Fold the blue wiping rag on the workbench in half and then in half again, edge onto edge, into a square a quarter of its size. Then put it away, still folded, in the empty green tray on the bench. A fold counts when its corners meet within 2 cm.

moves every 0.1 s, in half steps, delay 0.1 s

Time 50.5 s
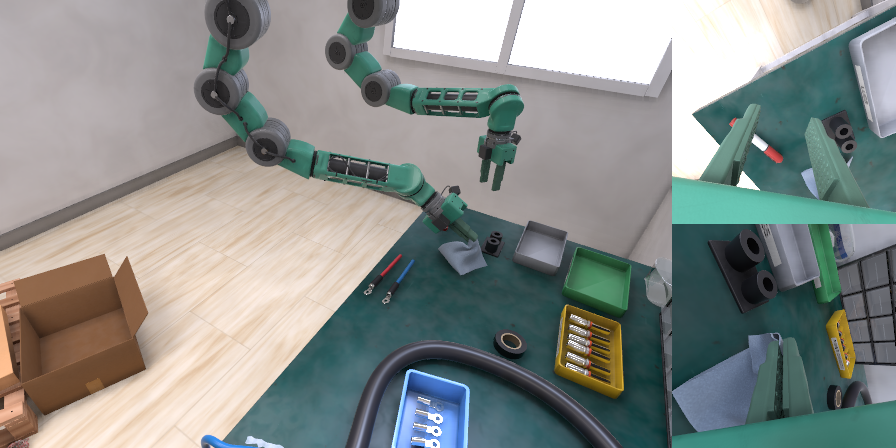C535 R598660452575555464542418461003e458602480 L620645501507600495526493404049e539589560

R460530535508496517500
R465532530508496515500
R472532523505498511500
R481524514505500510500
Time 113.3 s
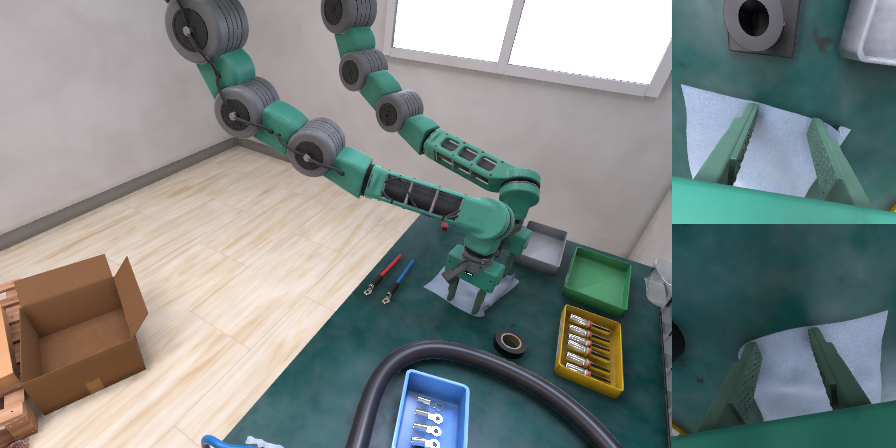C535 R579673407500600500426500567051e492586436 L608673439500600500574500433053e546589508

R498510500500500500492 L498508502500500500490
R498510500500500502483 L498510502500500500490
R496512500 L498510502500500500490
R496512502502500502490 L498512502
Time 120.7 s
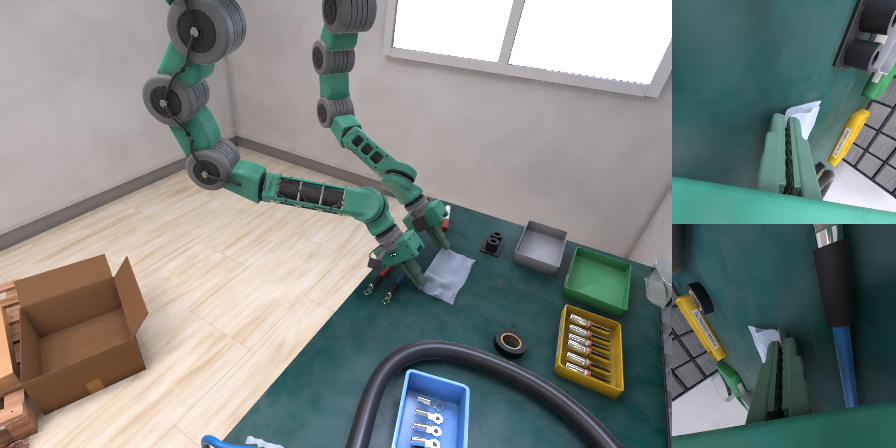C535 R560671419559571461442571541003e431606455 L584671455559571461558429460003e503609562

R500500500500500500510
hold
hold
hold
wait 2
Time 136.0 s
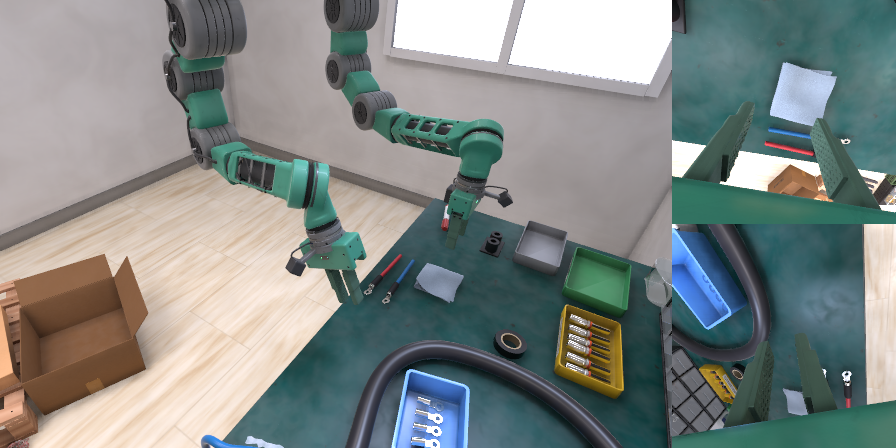C535 R511642377535591476426542552025e430599466 L575644433497600496445495417062e530592517

L512500515500496500500 B500501489
L512498515500494498500 B500501488
L512500519500494500500 B499501487
L512502519500494500500 B499501486
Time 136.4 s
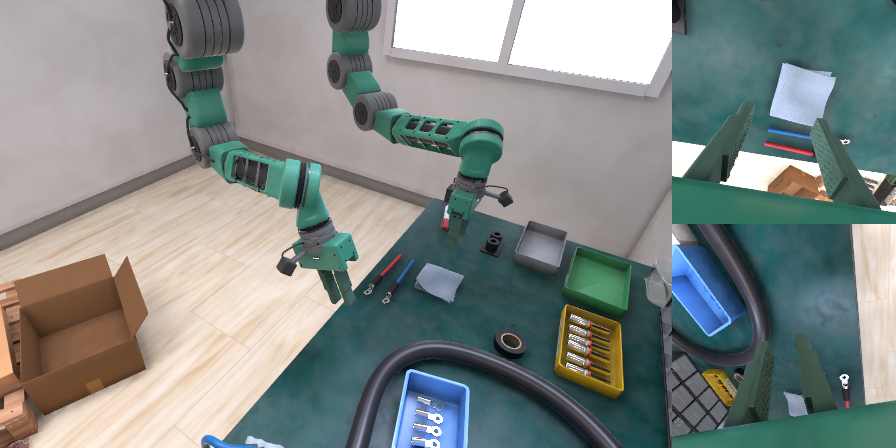C535 R507642377534591475428542555025e429599467 L575644433497600496445495417062e531593517

L514500517500494500500 B499501485
L516500520500494500500 B500501484
L515500523500494500500 B500501484
L517500522500494500500 B499501483
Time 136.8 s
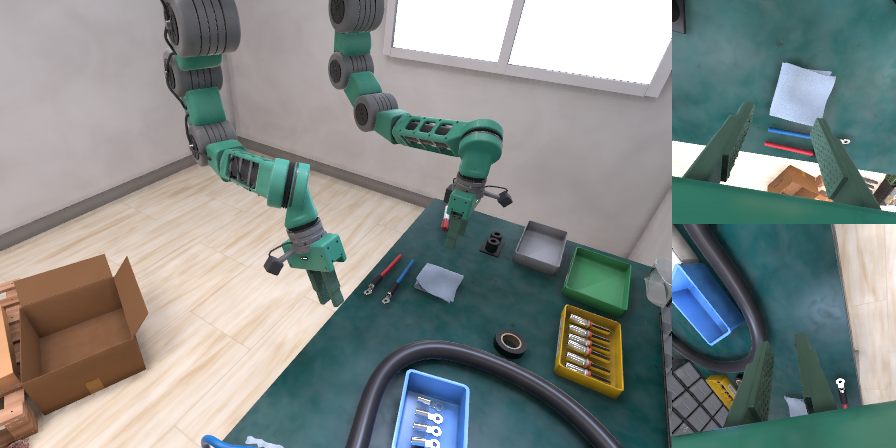C535 R502642376533591473430542558025e428599470 L576644433497600496445495417062e532594517

L517500522500492500500 B499501482
L517500524500492500500 B499502480
L519500526500492500500 B500502480
L521498528500492500500 B499502479
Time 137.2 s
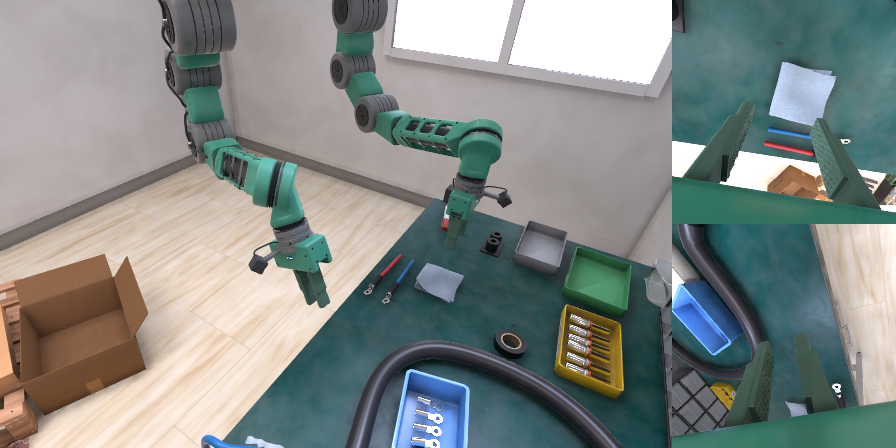C535 R495642375532591472434542562025e427599473 L576644432497600495445495417062e533594518

L519502528500490500500 B499501479
L519500528500490500500 B499501478
L519502530502492500500 B500501478
L523498530500492500500 B499502477
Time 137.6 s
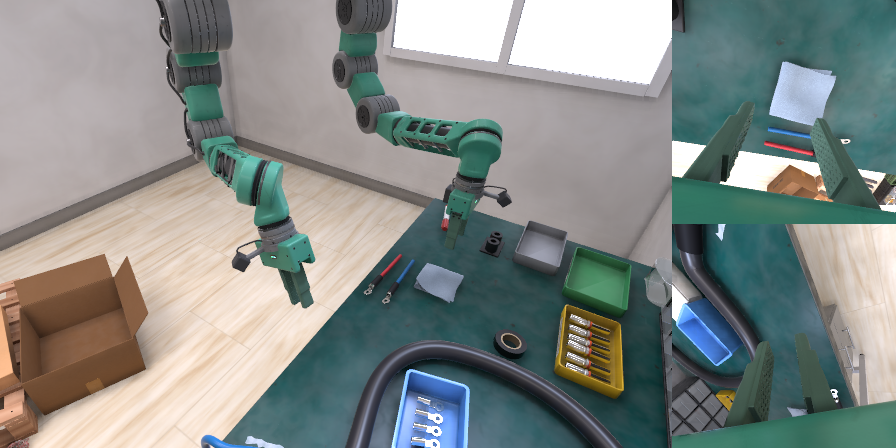C535 R487642375530591470438542566025e425599477 L575644433497600496445495417062e533595518

L523498530500490500500 B499502476
L520502532500490500500 B499502476
L522502532500490500500 B499502475
L524500532500490500500 B499502475
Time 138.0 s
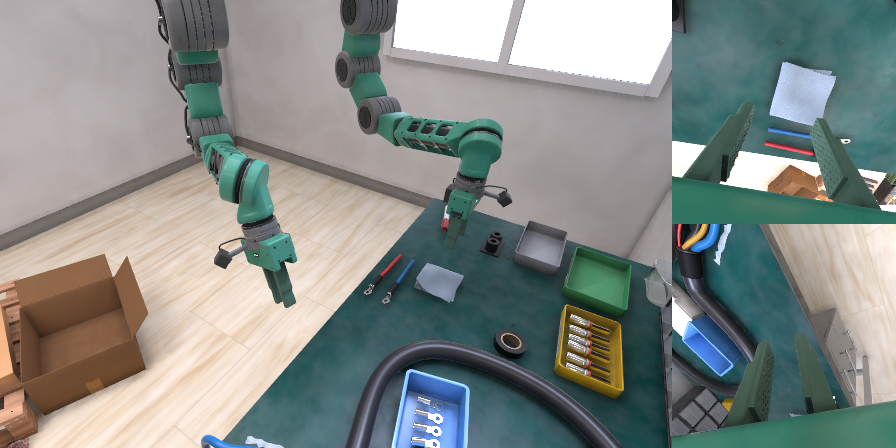C535 R478642375528591468442542570025e424599481 L575644432497600495445494417062e534596519

L524500534502488500500 B499502475
L524500534502488500500 B499502474
L524500534500490500500 B499502473
L524500534500490500500 B500501474
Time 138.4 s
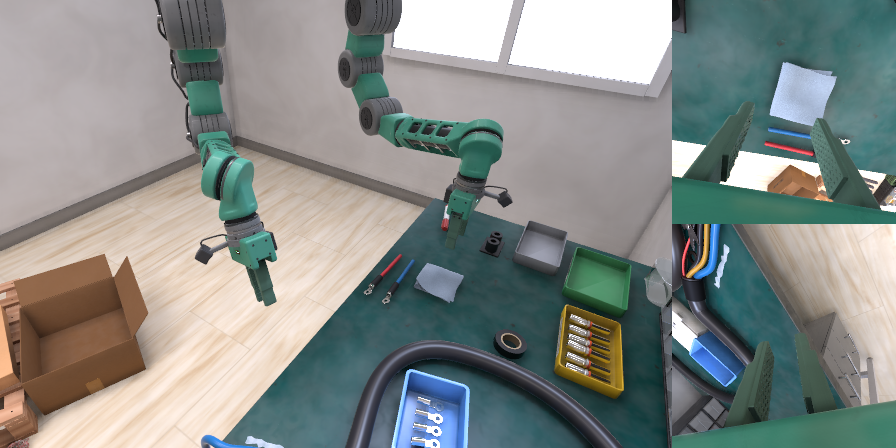C535 R469642376525591466448542574025e422599486 L575644432497600496445495417062e536597519

L524500536500490500500 B500501474
L524500534500488500500 B499502474
L526500535500488500500 B499502473
L526502537500488500500 B499502473
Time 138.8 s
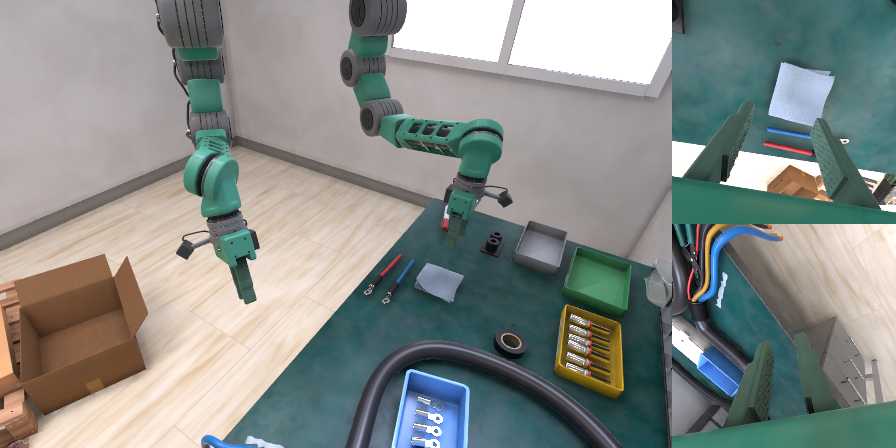C535 R460642378523591464453542577025e422599491 L575644432497600495445495417062e536598519

L526500535500490500500 B499502473
L524500534500490500500 B499502473
L524500536502490500500 B499502473
L524500534502488500500 B499502473
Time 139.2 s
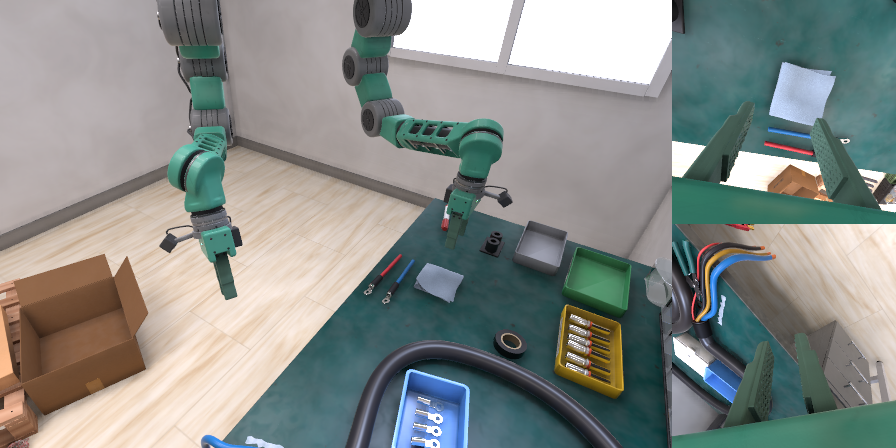C535 R451642380520591462459542581025e421599496 L575644433497600496445495417062e537598519

L526498533500488500500 B499502473
L526500535500490500500 B499502474
L524500534500490500500 B499502474
L524500534500490500500 B499502474
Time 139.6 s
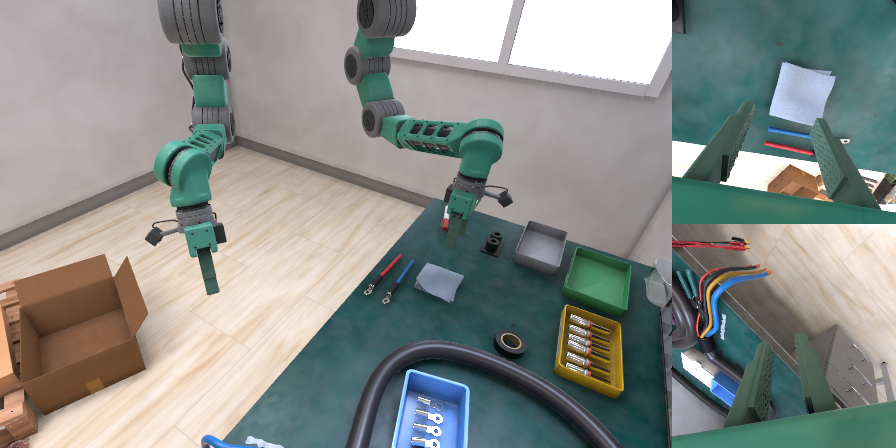C535 R442642383517591461466542584025e421599501 L576644432497600496445495417062e537599519

L522500532500490500500 B499501474
L524500534500490498500 B499501475
R500500500 L522502532500490498500 B499502475
L524502532500490500500 B499502476
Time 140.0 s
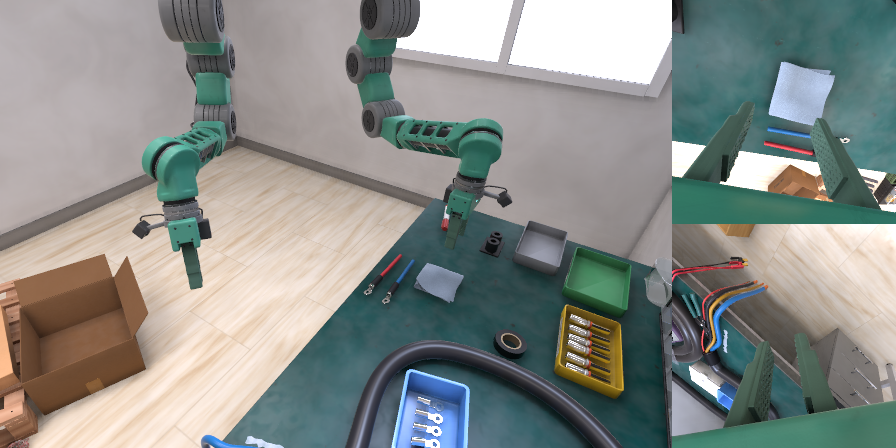C535 R433642386514591460472542586025e421599505 L575644432497600495444494417062e537599520

L524500532502490500500 B499502476
L521498530502490500500 B499502477
R500500500500500502500 L519500530500490500500 B499502477
R500500500 L521500530500490500500 B500501477
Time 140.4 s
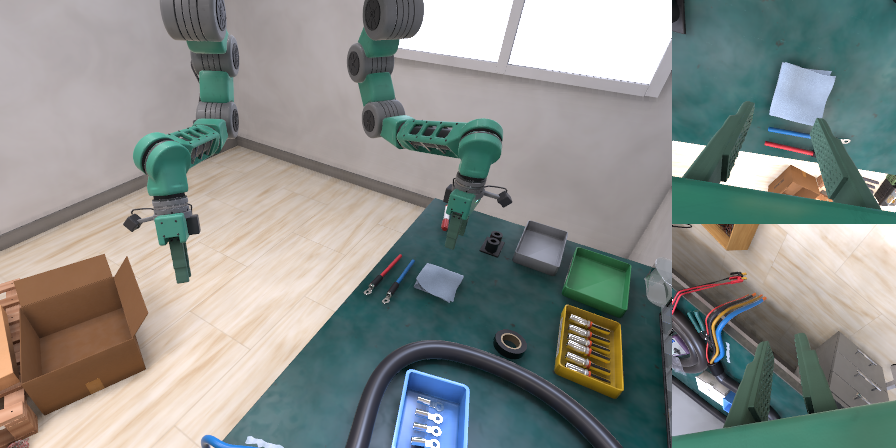C535 R426642390511591459477542588025e422599510 L575644432497600496445495417062e537599519

L521500528500492500500 B500501478
L519500524500492500500 B499501479
L519502526500492500500 B499502480
L517502528500492500500 B499502481
